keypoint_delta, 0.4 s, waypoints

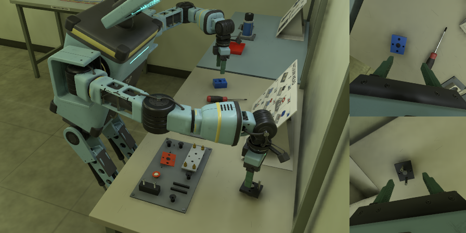R 265 766 765, 1 100 1, -51 1 -86, 76. L 237 727 1477, -1 100 0, 12 0 -99, 74. Base. Camera 856, 0 57 82, 100 -1 0

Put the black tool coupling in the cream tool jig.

R500500500 L512558544501499501499499501 B500500500
